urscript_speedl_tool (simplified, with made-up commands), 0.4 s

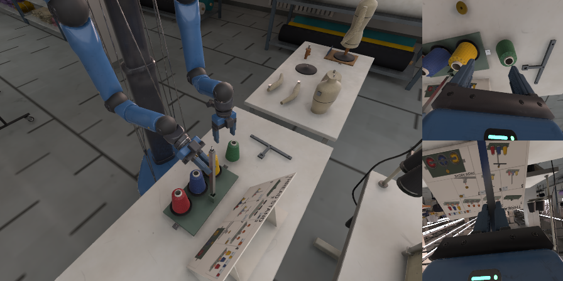R -12 648 458, 71 47 -52, 59 0 81, 15. L 51 700 674, 5 100 -7, 84 0 54, 76. Base. Camera 884, -1 74 68, 100 1 0

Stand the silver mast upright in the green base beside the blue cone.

right: speedl(in_tool([0.008, 0.000, 0.005, 0.00, 0.00, 0.00]), a=5)
right: rq_move(240)
left: speedl(in_tool([0.000, 0.000, 0.000, 0.00, 0.00, 0.00]), a=5)
left: rq_move(48)
set_base([0.000, 0.000, 0.000])
